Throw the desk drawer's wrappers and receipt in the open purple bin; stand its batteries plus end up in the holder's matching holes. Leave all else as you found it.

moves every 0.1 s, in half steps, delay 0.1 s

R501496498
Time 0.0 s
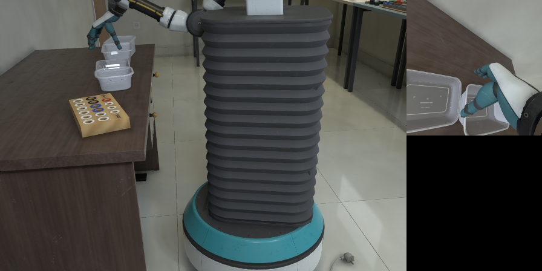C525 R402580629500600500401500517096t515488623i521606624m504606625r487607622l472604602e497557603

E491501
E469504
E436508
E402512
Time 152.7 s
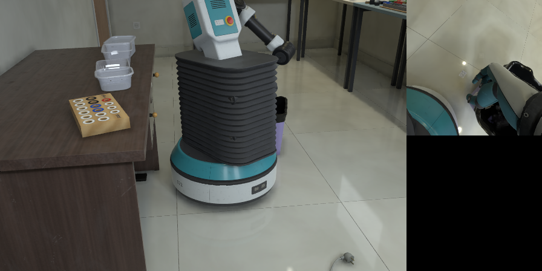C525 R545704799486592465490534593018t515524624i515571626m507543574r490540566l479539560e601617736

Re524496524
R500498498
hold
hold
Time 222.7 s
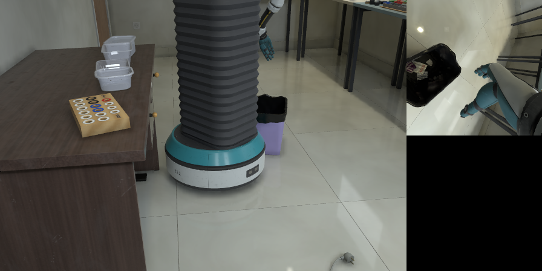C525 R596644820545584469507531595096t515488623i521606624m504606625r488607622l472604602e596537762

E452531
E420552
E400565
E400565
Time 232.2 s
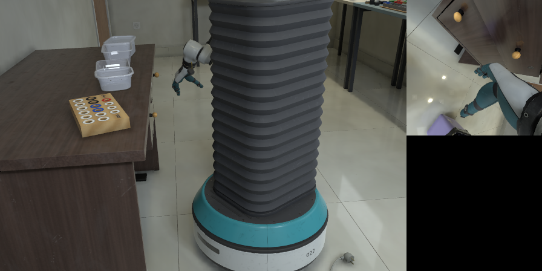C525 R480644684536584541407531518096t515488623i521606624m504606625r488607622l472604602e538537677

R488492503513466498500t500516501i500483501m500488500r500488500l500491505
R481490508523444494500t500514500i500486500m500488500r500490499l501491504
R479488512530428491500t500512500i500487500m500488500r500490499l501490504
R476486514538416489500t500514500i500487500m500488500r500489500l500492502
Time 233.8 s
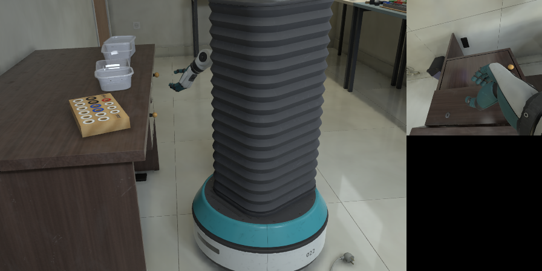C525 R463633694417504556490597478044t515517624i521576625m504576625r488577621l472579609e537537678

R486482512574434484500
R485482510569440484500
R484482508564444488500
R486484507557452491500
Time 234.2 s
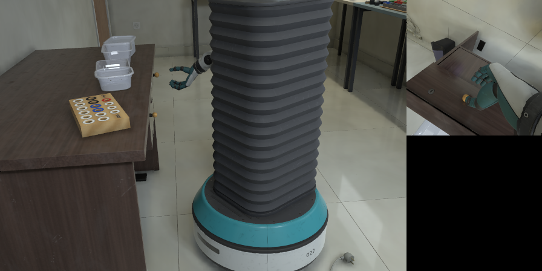C525 R459630695401497510500595530044t515517624i521576625m504576625r488577621l472579609e534535680

R486488505544462494500
R480490499527478496500
R476494497513490498500
hold
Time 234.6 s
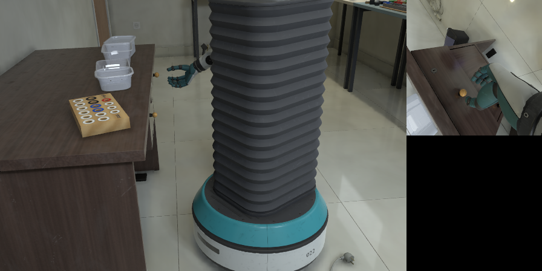C525 R456629695400500491496587550044t515517624i521576625m504576625r488577621l472579609e531535681

R492496498
hold
hold
R501496497
hold
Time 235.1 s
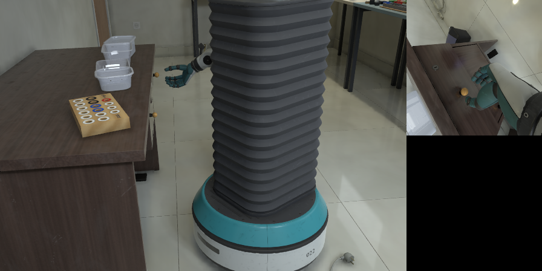C525 R455629695400500491496586550044t515517624i521576625m504576625r488577621l472579609e531535681

hold
hold
hold
R499496496
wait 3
R479496497
R461496495
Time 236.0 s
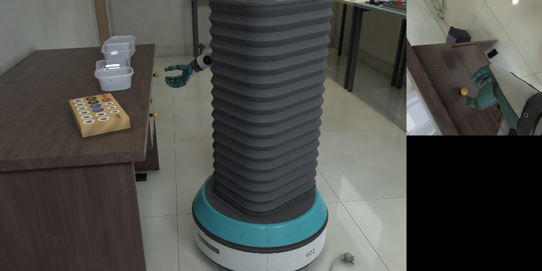C525 R454629695400500491496587550044t515517624i521576625m504576625r488577621l472579609e530536681

R448494494
R455496494
R464496493
R472496495
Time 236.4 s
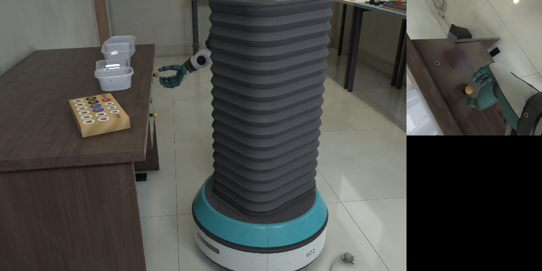C525 R445628694400500491496586550044t515517624i521576625m504576625r488577621l472579609e525537680

R481496496
R486496497
hold
hold
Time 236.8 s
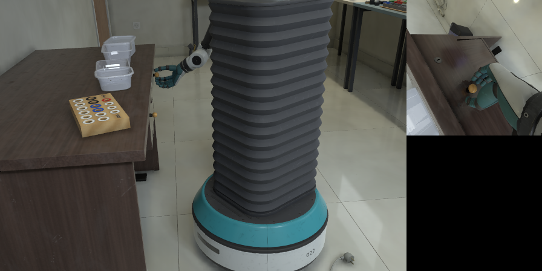C525 R442628694400500491496586550044t515517624i521576625m504576625r488577621l472579609e523538679

hold
Rt500505500i500495500m500495500r500495500l500494500
hold
Rt500505500i500495500m500495500r500495500l500495500
Rt500504500i500495500m500495500r500495500l500495500
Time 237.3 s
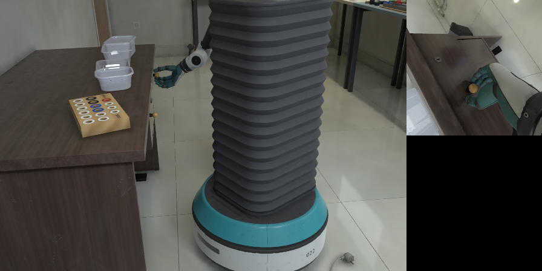C525 R442628694400500491496586550035t515522624i521571625m504572625r488572621l472573609e523538679

Rt500504500i500495500m500495500r500495500l500495500
Rt500504500i500494500m500495500r500495500l500495500
Rt500504500i500494500m500495500r500495500l500495500
Rt500504500i500494500m500495500r500495500l500495500
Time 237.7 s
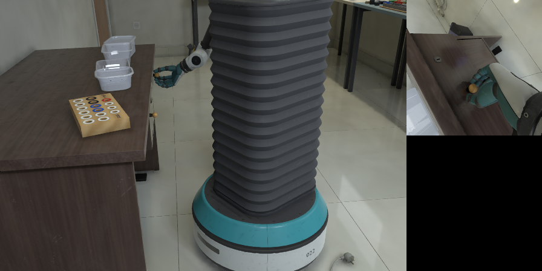C525 R442628694400500491496587550025t515526624i521565626m504566625r488566621l472567609e524538679

Rt500505500i500494500m500495500r500495500l500495500
Rt500505500i500499500m500495500r500495500l500495500
Rt499500500i500500499m500495500r500495500l500495500
Rt500502500i500498499m500499500r500494500l501495500
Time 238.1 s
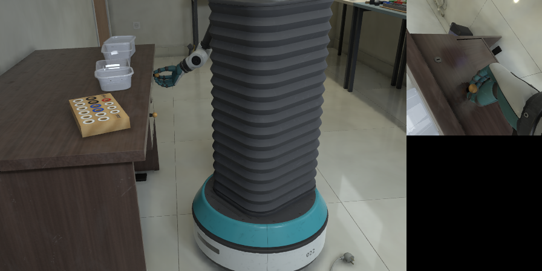C525 R442628694400500491496587550018t515529625i521563626m504560626r488559622l472560609e524538679

Rt501513496i500490497m500498498
Rt502522493i499485496m500495497
Rt502523492i499485495l500499500
R501496497t502523492i499485495m500494498
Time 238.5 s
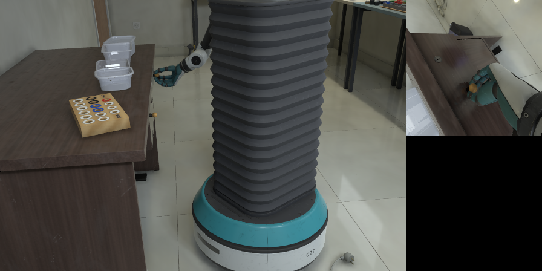C525 R441628694400500491495587550013t515532624i521561626m504559625r488554622l473557609e523538679

Rt503525490i499483494m501494497
Rt503527489i498482493m501493497
Rt503528488i498481492
hold
R504498499
hold
R507498500
R510498500
R513498501500502500500
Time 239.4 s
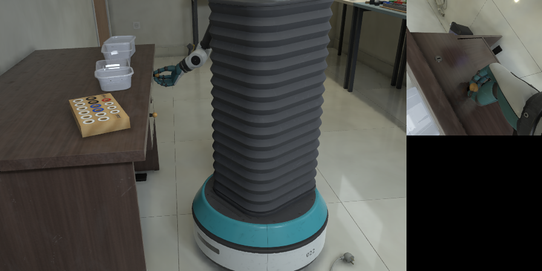C525 R441628693400500491495587550011t515534624i522561626m504559625r488554622l473556609e523538680

R514498500
R517498500
R520498501500500500500
R523498501
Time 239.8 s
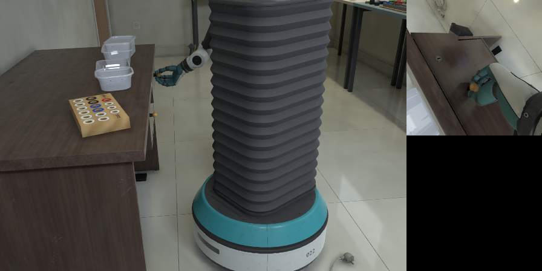C525 R443628694400500492495587550010t515534623i522560625m504558625r488554622l473556609e525537680

R524498500
R527498501
R530500501
R531500503
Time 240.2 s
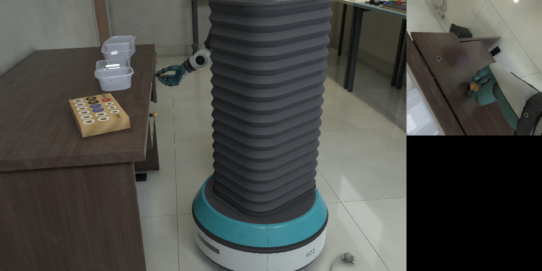C525 R447628694400499492495587550009t515535623i522559625m504558624r488554622l473556609e527536680

R533498502
R537498501
R540500502
R543500502t504525489m500494497
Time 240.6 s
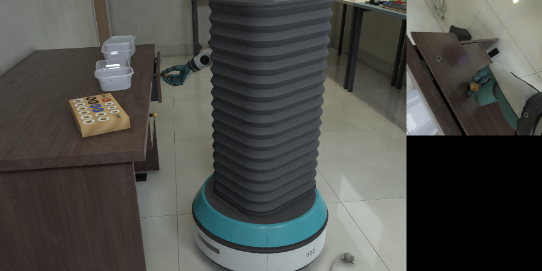C525 R453628695400499492495587550008t515535623i522559625m504557624r488554622l473556609e531535681

R546500503
R547500502
R548500503
R551500504
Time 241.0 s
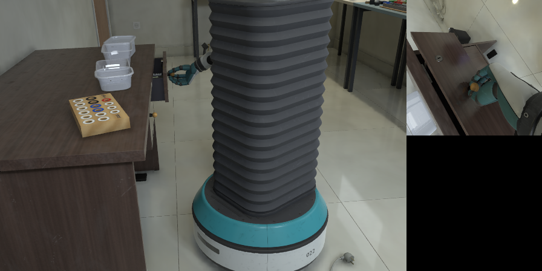C525 R462628695400499492495587550008t515535623i522559625m504557624r488554622l473556609e535534681

R554500502
R557498502
R558498504
R558500504
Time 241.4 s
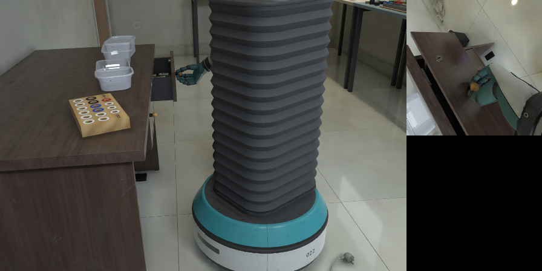C525 R471628696400499492495587550008t515535623i522559625m504557624r488554622l473556609e539533681

R560500503
R561500504
R563500503
R561500504
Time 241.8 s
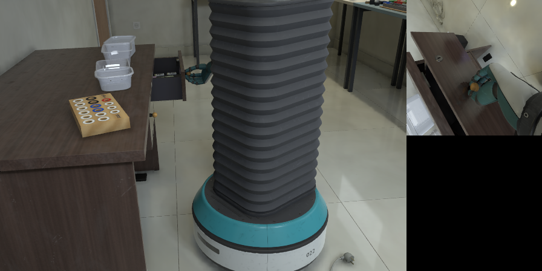C525 R480628697400499492495587550008t516535623i522559625m504556624r488554622l473556609e544532680

R563500503
R560500503
R557500502
R554500502
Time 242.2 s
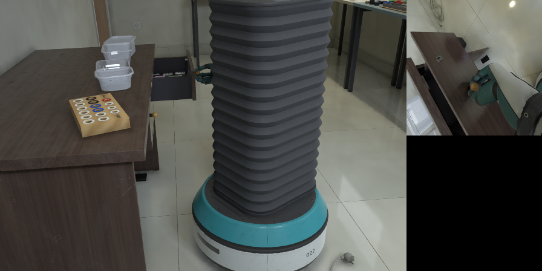C525 R492628698400499492495587550007t516535623i522559625m504556624r488554622l473556609e549531679

R553500503
R552500501
R550500502
R546500500
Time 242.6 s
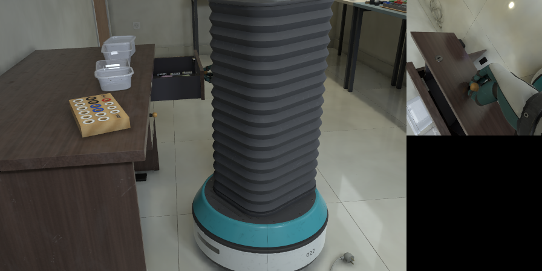C525 R501628699400499492495587550007t516535623i522559625m504556624r488554622l473556609e552531677

R542500501
R540500502
R539500500
R536500500
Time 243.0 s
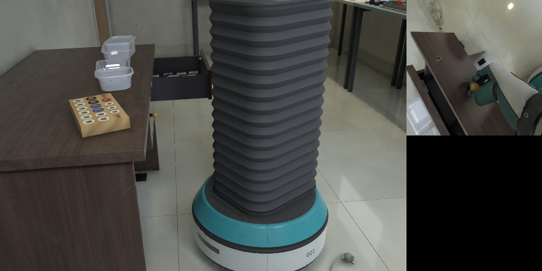C525 R507628699400499492495587550007t516535623i522559625m504556624r488554622l473556609e554532676

R533500499
R530500499
R528500498
R525500498
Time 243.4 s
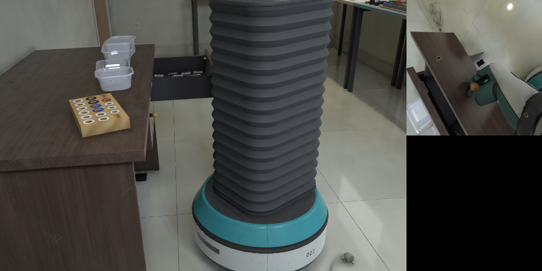C525 R513628700400499492495587550007t516535623i522559625m504556624r488554622l473556609e555532674

R522500500
R521500498
R518500498
R515500497
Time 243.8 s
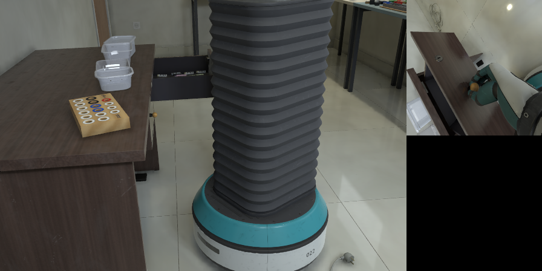C525 R517628700400499492495587550007t516535623i522558625m504556624r488554622l473556609e556533673

R512500497
R511500498
hold
hold
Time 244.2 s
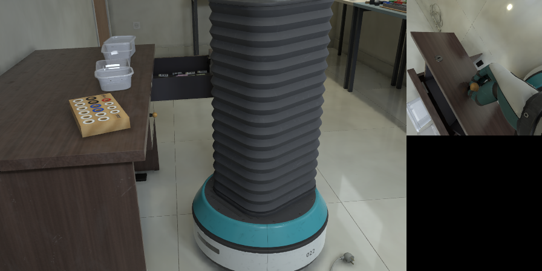C525 R517628700400499491495587550008t516535623i522559625m504556624r488554622l473556609e556533673

R511500498
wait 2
R505498497t501513496i499491497m500498499
R501498497t499500500i500499500m500499500
Rt500498500i500502500m500502500r500502500l500502500
Rt500497500i500504500m500504500r500505500l500505500
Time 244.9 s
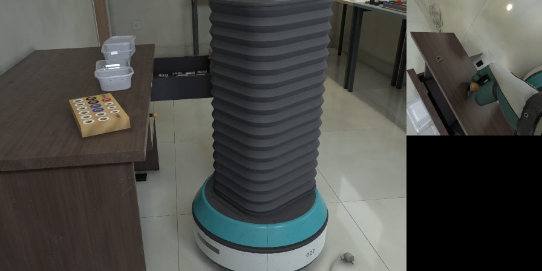C525 R517628700400500492495587550010t515533624i522559625m504557624r488554622l473556609e556533673

Rt500491500i500511500m500511500r500516500l500513500
R501496497t500476500i499524500m500524501r500522500l499522501
R506496498t500478500i499520500r500524500l500523500
R513496498t500487500m500515500
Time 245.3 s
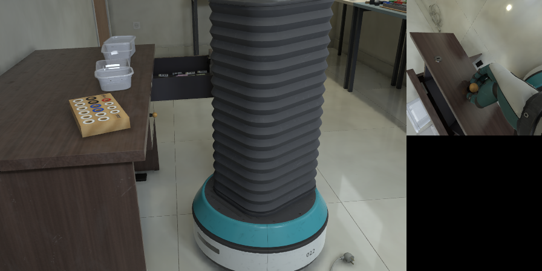C525 R518628700400500492496587550053t516512624i521581625m504579625r488578622l472579610e556533673

R524496500l501507499
R530494501m500502500l500503500
R534494501
R536496500
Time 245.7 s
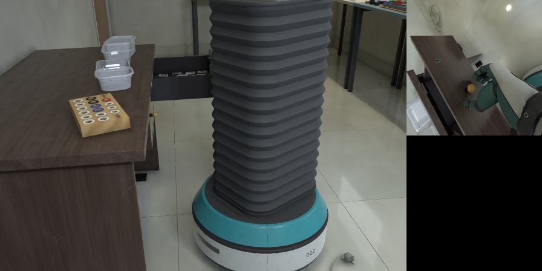C525 R524628701400500492495587550060t515509624i521584625m504584625r488585622l472587609e557534671

R539498500
R538494503503498501500
R529478514522484497500
R516458528545468496500
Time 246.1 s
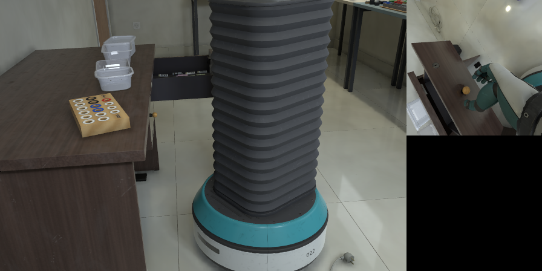C525 R531628702401500488494585553060t515509624i521584625m504584625r488585622l472587610e555538667

R501438540565454497500
R488430542577446499500
R476426543582444500500
R471428539583446502500
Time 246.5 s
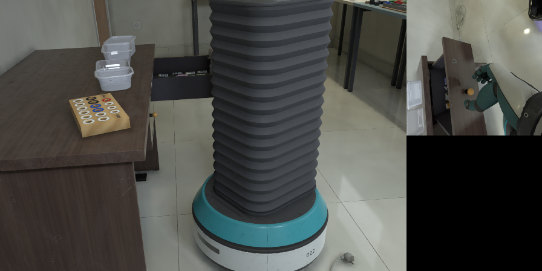C525 R530617709410515459472552581060t515509624i521584625m504584625r488585622l472587610e551537671

R467426537583448504500
R463428535585446508500
R454434531586446509500e468476539
R444442528584446510500e461478536
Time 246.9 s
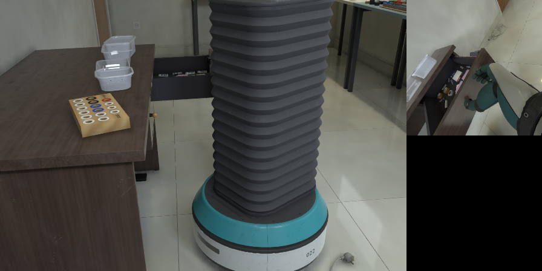C525 R524605717427540445441502581060t515509624i521584625m504584625r488585622l472587610e547532679

R429450527582446510500e459468543
R416462523579446509500e449472542
R404472519577446510500e442472539
R400480517577446510500
